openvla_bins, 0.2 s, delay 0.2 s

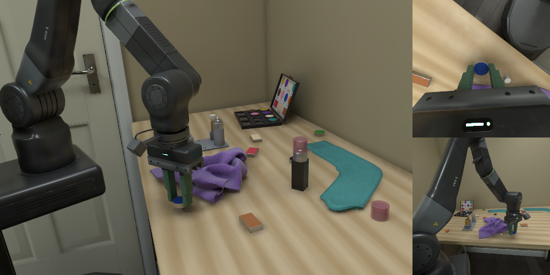R -55 125 728, 8 94 34, -80 -14 58, 31. Base. Camera 391, -8 -94 -34

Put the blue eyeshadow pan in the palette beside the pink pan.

132 93 142 129 132 129 62 128 128 128
